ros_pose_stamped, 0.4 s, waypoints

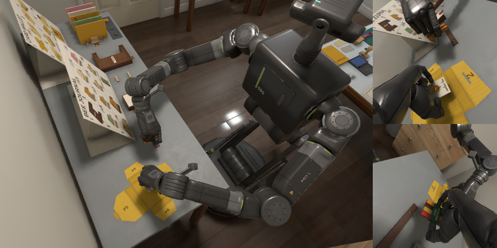R 506 -153 874, 25 4 -97, -15 99 0, 24, tips 16 20 107, 17 74 107, 6 45 63, -10 42 56, -22 42 51. L 574 12 841, 13 2 -99, -20 98 0, 24, tips 17 -20 107, 17 -74 108, 6 -45 63, -10 -43 56, -22 -41 51. Base. Camera 688 294 1738, -34 -42 -84, -85 51 9
right_pose: {position: {x: 0.5057, y: -0.1526, z: 0.8742}, orientation: {x: -0.076, y: 0.989, z: 0.010, w: 0.127}}
right_gripper: {position: 0.0245}
right_thumb: {thumb_x: 0.0163, thumb_y: 0.0203, thumb_z: 0.1067}
right_index: {index_x: 0.0167, index_y: 0.0740, index_z: 0.1071}
right_middle: {middle_x: 0.0062, middle_y: 0.0455, middle_z: 0.0626}
right_ring: {ring_x: -0.0104, ring_y: 0.0425, ring_z: 0.0558}
right_little: {little_x: -0.0220, little_y: 0.0418, little_z: 0.0507}
left_pose: {position: {x: 0.5742, y: 0.0123, z: 0.8412}, orientation: {x: -0.100, y: 0.993, z: 0.006, w: 0.065}}
left_gripper: {position: 0.0243}
left_thumb: {thumb_x: 0.0168, thumb_y: -0.0198, thumb_z: 0.1068}
left_index: {index_x: 0.0169, index_y: -0.0735, index_z: 0.1078}
left_middle: {middle_x: 0.0062, middle_y: -0.0446, middle_z: 0.0630}
left_ring: {ring_x: -0.0100, ring_y: -0.0425, ring_z: 0.0559}
left_little: {little_x: -0.0218, little_y: -0.0414, little_z: 0.0510}
base: {forward: 0.0000, left: 0.0000, turn_left: 0.000}

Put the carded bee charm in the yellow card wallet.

right_pose: {position: {x: 0.5063, y: -0.1534, z: 0.8739}, orientation: {x: -0.076, y: 0.989, z: 0.014, w: 0.128}}
right_gripper: {position: 0.0095}
right_thumb: {thumb_x: 0.0170, thumb_y: 0.0258, thumb_z: 0.1054}
right_index: {index_x: 0.0173, index_y: 0.0690, index_z: 0.1060}
right_ring: {ring_x: -0.0097, ring_y: 0.0420, ring_z: 0.0563}
right_little: {little_x: -0.0213, little_y: 0.0410, little_z: 0.0512}
left_pose: {position: {x: 0.5981, y: -0.0131, z: 0.8067}, orientation: {x: -0.091, y: 0.995, z: 0.002, w: 0.045}}
left_gripper: {position: 0.0091}
left_thumb: {thumb_x: 0.0173, thumb_y: -0.0277, thumb_z: 0.1047}
left_index: {index_x: 0.0178, index_y: -0.0666, index_z: 0.1057}
left_middle: {middle_x: 0.0062, middle_y: -0.0446, middle_z: 0.0629}
left_ring: {ring_x: -0.0101, ring_y: -0.0427, ring_z: 0.0557}
left_little: {little_x: -0.0213, little_y: -0.0415, little_z: 0.0509}
base: {forward: -0.0004, left: -0.0001, turn_left: 0.000}
